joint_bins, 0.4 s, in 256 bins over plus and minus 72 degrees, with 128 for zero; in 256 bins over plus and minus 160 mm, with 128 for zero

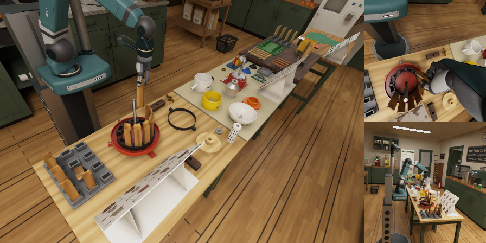R joints -24 10 107 63 -95, 453 135 1094, 29 -53 -80, -39 69 -60, 0, tips 19 55 117, 23 63 91, 5 64 94. Torso joints 649. Base. Camera 989 -294 1585, -38 59 -71, 75 65 13

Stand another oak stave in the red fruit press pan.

128 138 137 109 127 1 128 128 128 128 128 128 128 128 128 128 128 128 128
